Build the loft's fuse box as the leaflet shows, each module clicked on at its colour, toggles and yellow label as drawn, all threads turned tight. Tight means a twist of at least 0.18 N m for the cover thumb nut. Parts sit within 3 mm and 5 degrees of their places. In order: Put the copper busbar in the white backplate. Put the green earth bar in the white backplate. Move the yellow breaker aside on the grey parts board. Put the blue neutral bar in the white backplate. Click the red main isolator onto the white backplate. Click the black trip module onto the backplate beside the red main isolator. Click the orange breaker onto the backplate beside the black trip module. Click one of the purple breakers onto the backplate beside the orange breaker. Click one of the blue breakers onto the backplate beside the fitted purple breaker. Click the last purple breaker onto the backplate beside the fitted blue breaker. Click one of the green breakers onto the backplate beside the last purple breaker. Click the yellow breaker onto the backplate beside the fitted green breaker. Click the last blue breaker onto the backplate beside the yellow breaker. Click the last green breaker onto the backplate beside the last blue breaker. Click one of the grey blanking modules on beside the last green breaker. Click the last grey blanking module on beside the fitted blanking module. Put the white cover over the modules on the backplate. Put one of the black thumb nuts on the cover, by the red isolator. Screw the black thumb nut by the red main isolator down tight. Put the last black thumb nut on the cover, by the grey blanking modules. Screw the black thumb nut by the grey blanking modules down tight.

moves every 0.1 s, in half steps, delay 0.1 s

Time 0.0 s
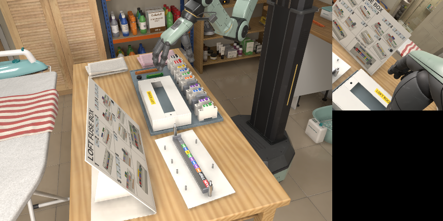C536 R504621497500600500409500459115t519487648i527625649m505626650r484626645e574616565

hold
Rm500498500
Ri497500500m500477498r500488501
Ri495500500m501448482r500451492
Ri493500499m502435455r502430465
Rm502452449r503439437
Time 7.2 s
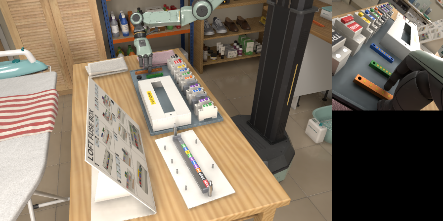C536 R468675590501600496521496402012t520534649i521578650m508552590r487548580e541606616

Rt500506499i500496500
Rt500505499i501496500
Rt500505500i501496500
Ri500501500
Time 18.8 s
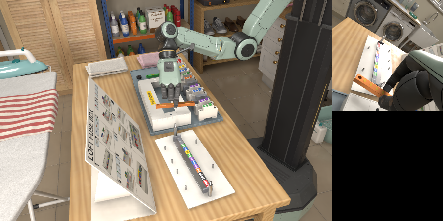C536 R502650471500600496502496400000t520543648i521571650m508554576r487551567e574620526

hold
R508500490500510500500
R513502479500520500500
R519504469500526500500
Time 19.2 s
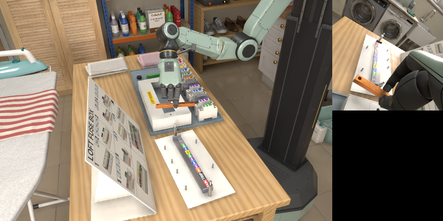C536 R502650471500600496499496400000t520543648i521571650m508554576r487551567e575621526

R524506463500532500500
R526506461500534502500
R526508461500534502500
R524508461498534500500
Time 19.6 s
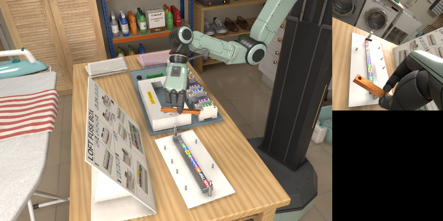C536 R507651463499600496476496403000t520543648i521571650m508554576r487551567e584626525

R524508461498534500500
R522508461500536502500
R524508461500536502500
R524508461500534500500
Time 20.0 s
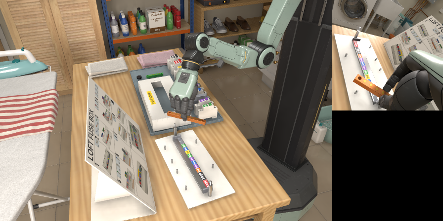C536 R512654453498600497448496415000t520543648i521571650m508554576r487551567e593629523

R524510461500534500500
R524510461500534502500
R524510461500534502500
R524512461500534500500
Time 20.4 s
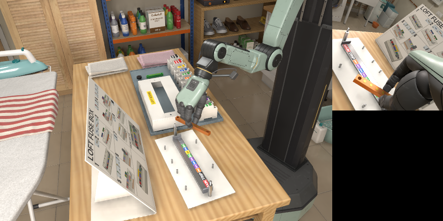C536 R518656444497600497427496431000t520543648i521571650m508554576r487551567e600631520

R526514461500534500500
R524514459500536502500
R524518459500536500500
R524524461500534500500
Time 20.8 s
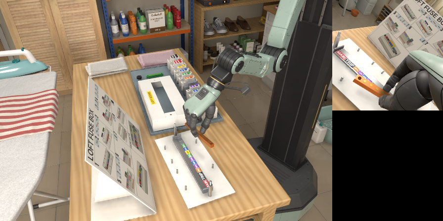C536 R523659436496600498412496453000t520543648i521571650m508554576r487551567e604631516

R522532465500530502500
R515538477500520500500
R506540492
R500524500
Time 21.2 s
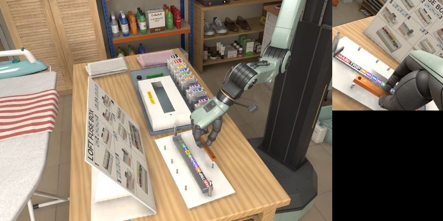C536 R527667429496600499404496471000t520543648i521571650m508554576r487551567e606630511

R500506502
hold
hold
R500504500496498500500
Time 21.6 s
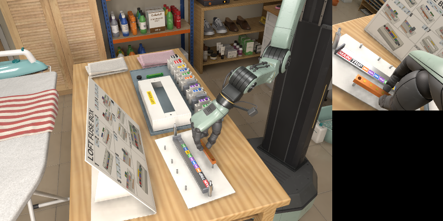C536 R527669429496600499404496471000t520543648i521571650m508554576r487551567e606630511

R500508500494498500500
R500510500496498500500
R500510500
R500512500
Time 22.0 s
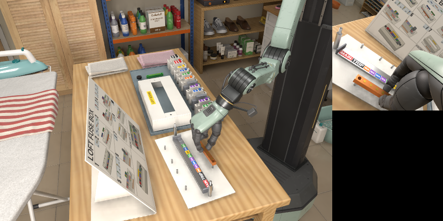C536 R527671429496600496405495469000t520543648i521571650m508554576r487551567e607631513

R500514500
R500514500
R500512500
R502510500
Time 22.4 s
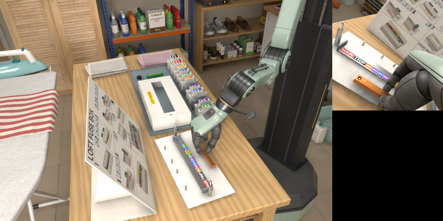C536 R526674429496600496405495469000t520543648i521571650m508554576r487551567e607631513

R502508500
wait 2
Rt501507498i501493498
Rt500499500i500499500
R500500500i500501500
Rt500499500
Rt500499500i500501500
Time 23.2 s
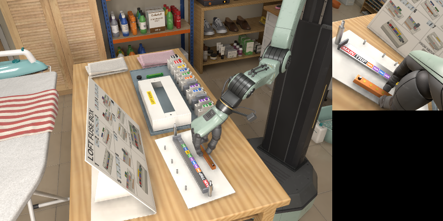C536 R527675429496600496405495469002t520542648i521573650m508554576r487551567e607631513

Rt500499500
Rt500494500i499505500m500500501r500500501
Rt500492500i499507499m500501504r500498506
Ri499505500m500498508r500499506
Rt500497500i500501500m500496507r500499506
Rm500498507r500499506
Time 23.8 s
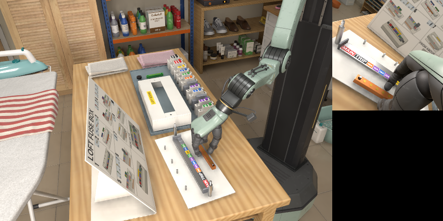C536 R527676429496600496405495469013t520535648i520579650m508554580r487550572e607631513

Rm500500506r500499505
Rr500499504
hold
hold
